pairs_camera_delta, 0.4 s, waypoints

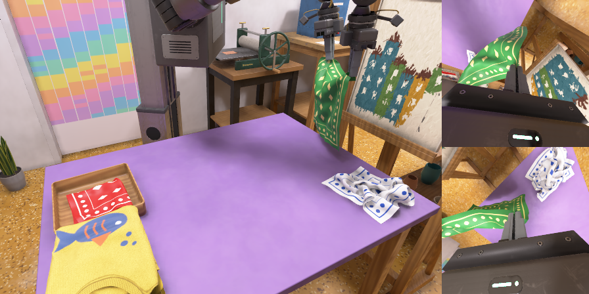R 381 -218 800, 8 85 52, -1 52 -85, 2. L 383 -319 971, 17 92 34, 74 -35 57, 2. Base. Camera 1335, 0 -85 -52

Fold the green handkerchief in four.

R: position x=-2 y=-24 z=-4 rotation rx=-0.4 ry=+7.2 rz=+4.0 grip=-2 | L: position x=+27 y=-24 z=+2 rotation rx=+0.1 ry=+1.3 rz=+0.9 grip=-2 | base forward=+0 left=+0 turn_left=+0.0
